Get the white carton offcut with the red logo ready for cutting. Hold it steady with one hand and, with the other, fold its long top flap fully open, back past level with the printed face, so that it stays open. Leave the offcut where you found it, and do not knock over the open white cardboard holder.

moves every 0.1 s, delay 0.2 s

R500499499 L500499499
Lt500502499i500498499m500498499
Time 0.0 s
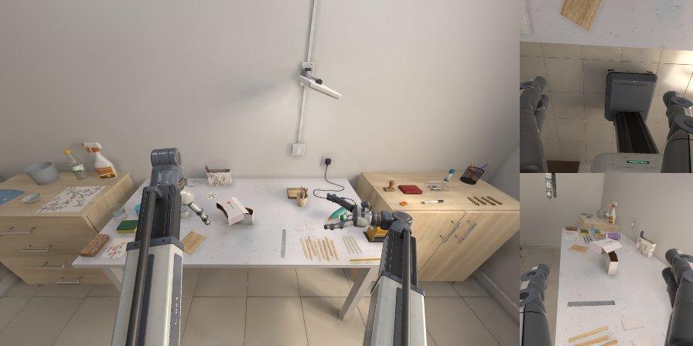C533 R567636395406507533531478592126t500425646i512574647m488574647e609630354 L431624372500600501600500499126t500575645i512426647m488426647e435574349

Lt500510494i500490495m500490495
Lt500519488i500480489m500480489
Lt500522483i500476484m500476484
Lt500517485i500481486m500481486
Lt500510491
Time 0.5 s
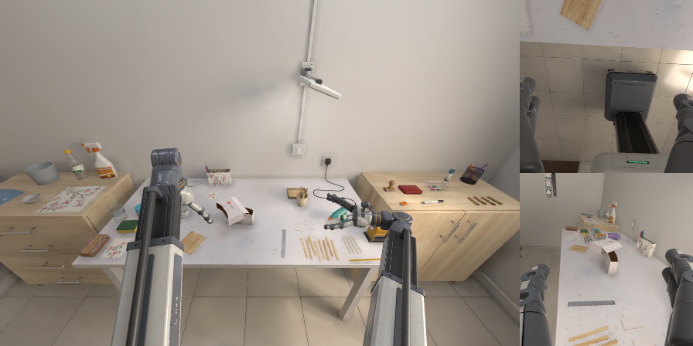C533 R567636395406507533531478592126t500425646i512574647m488574647e609630354 L431624372500600501600500499126t500589637i512412640m488412640e435574349

Li500495496m500495496
hold
hold
R494502501499502500500 L502501505501503499500
R485507504498504500500 L506505515503507498500
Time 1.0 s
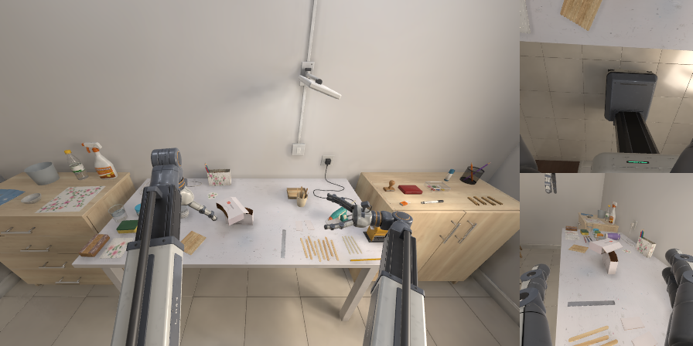C533 R567636395406507533531478592126t500425646i512574647m488574647e609630354 L431624372500600501600500499126t500602626i512398628m488398628e435574349

R474513509497507499500 L511510527506511497500
R466518513495510499500 L514514537508515496500
R461522515494513499500 L517517543509518495500
R458523517493514499500 L518520546510520494500
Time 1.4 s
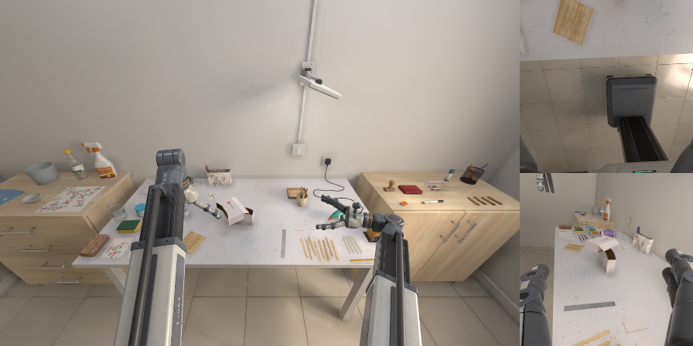C533 R559640399409509540538481591126t500425646i512574647m488574647e603632353 L435627381504600506599497487126t500602626i512397628m488397628e436576353

R457524519493514499500 L519522547511520494500
R457524521494513498500 L519524547511520494500
R458523522493513498500 L518525546511520494500
R458522522493514499500 L518526545511521494500
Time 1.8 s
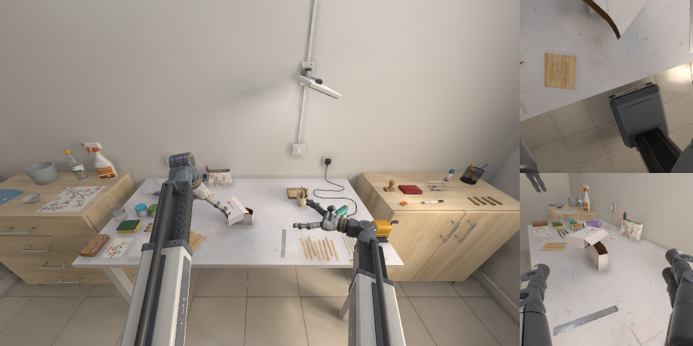C533 R542651407418515556554489583126t500425646i512574647m488574647e584637350 L443636401515597517591493458126t500602626i512397628m488397628e437583365

R458522523493514499500 L518527545511521494500
R458523524494514498500 L518529544511520494500
R461521523494513498500 L516528541510519495500
R466518520494512499500 L514525536509517495500
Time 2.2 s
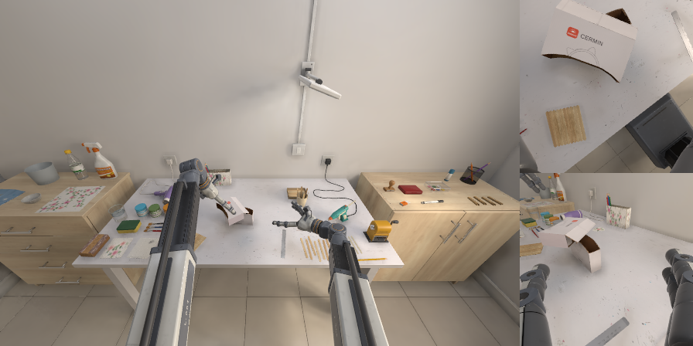C533 R524661418430522568569496572126t500425646i512574647m488574647e564642351 L451648421529593524573494432126t500602626i512397628m488397628e437595379

R473513517496510499500 L511520529508514496500
R480510512497507499500 L508515520506510497500
R488505506498504500500 L505508511504505498500
R495501502499502500500 L502502504502502499500
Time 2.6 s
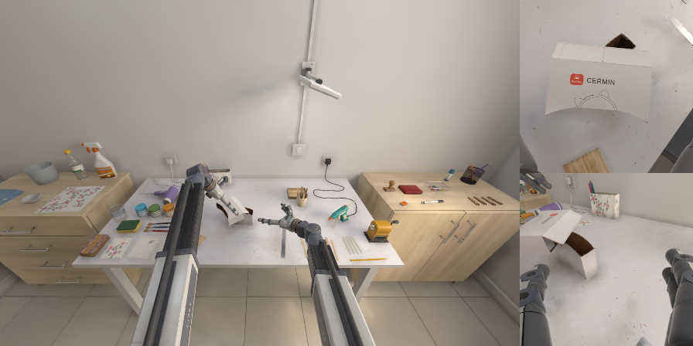C533 R511669426442528577580499561126t500425646i512574647m488574647e546645354 L457659435541588526556499417126t500602626i512397628m488397628e436607393

hold
hold
hold
hold
R500497498 L501497498
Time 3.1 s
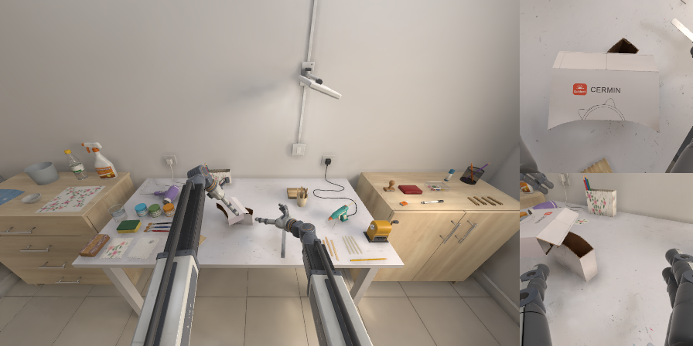C533 R509670428444529578581500558126t500425646i512574647m488574647e542646355 L458660437543587526553500415126t500602626i512397628m488397628e435609395

L501496498
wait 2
L501500500t500499501i500501501m500501501
R499501500 L505510504t500491508i500511507m500511507
R497503501 L510520508t500488510i500514509m500514509
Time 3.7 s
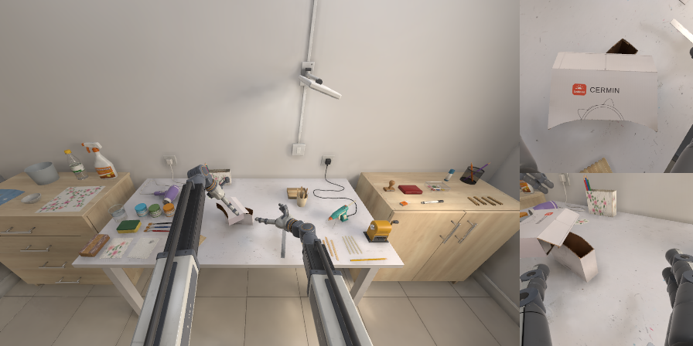C533 R509669428444529578581500558126t500425646i512574647m488574647e542646355 L458660437543587526553500415126t500602626i512397628m488397628e435609395

R495506503 L512523509t500488510i500512508m500512508
R494507504 L510518507t500487510i500510507m500510507
R494507505 L506510503t500487509i500512508m500512508
R494507505 L502502500t500497502i500504502m500504502
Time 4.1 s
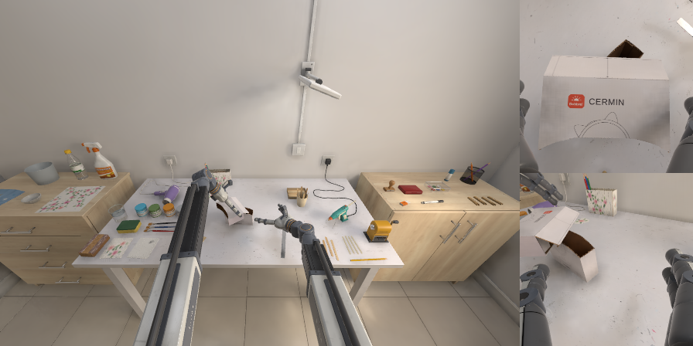C533 R508671428444529578581500558126t500425646i512574647m488574647e541647356 L462667440543587526553500415126t500592635i512410636m488410636e438615398

R493507506 Lt500495502i500504502m500506503
R492508506 Lt500495502i500503501m500506503
R492507507 L500498499t500493503i500504502m500506503
R492506507
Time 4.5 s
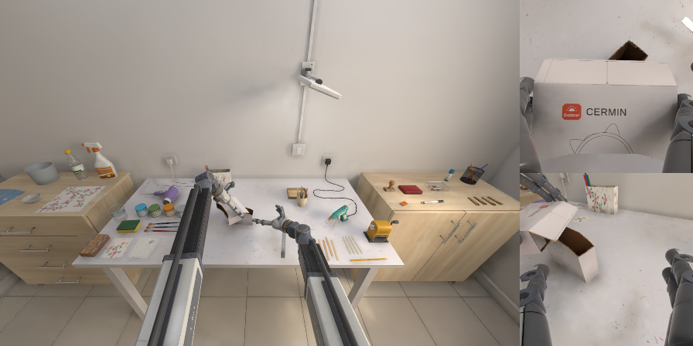C533 R505675431444529578581500558126t500425646i512574647m488574647e539650359 L463670441543587526553500415126t500585640i512417641m488415640e439617399

R493504507
R494502506 L500497499
R495500505
R496499503
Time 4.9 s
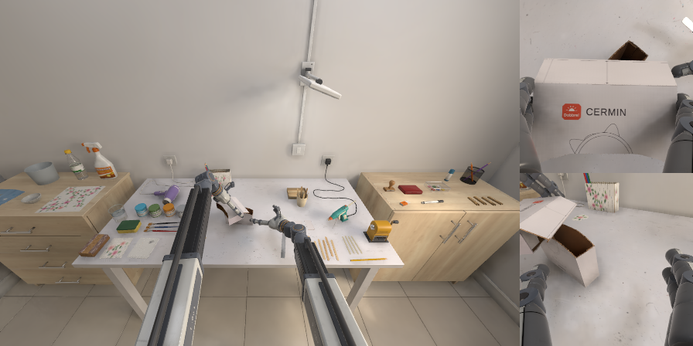C533 R502678434444529578581500558126t500425646i512574647m488574647e536653362 L463670441543587526553500415126t500583641i512417642m488416641e439617399

R498499501
hold
hold
R495498508
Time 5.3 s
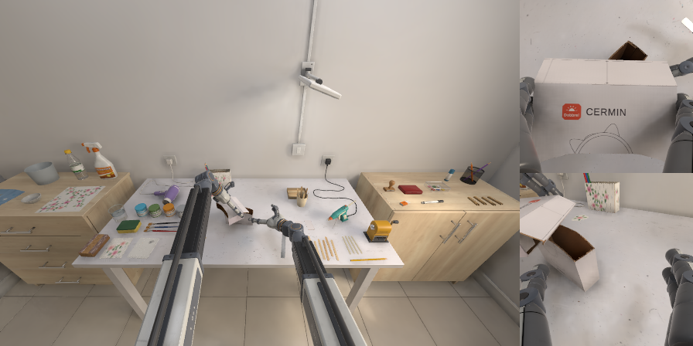C533 R500679436444529578581500558126t500425646i512574647m488574647e535654364 L463669441543587527553500415126t500583641i512418642m488416641e439617399

R491497517500499500500 L501497500
R492491518 L502497502
R497486513 L503498502
R500484509 L503499501
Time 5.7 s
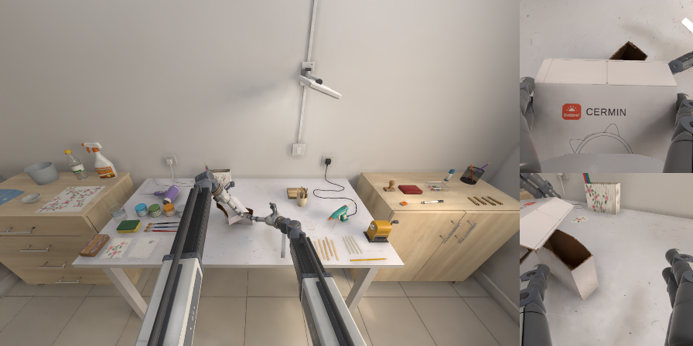C533 R498678441443529577581500559126t500425646i512574647m488574647e534654368 L463669441543587527553500415126t500583641i512418642m488416641e440617399

R501484507
R502485504 L500500500
R502485502
R502485500 L500499499500500501500
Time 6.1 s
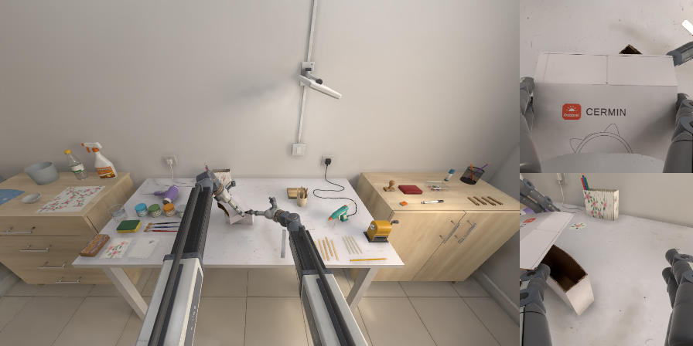C533 R498672445443530577581500559126t500425646i512574647m488574647e533649373 L464669442543587526553500415126t500583641i512417642m488416641e440617400

R501487500
R500489499 L500499499499500501500
R499491499
R499496499
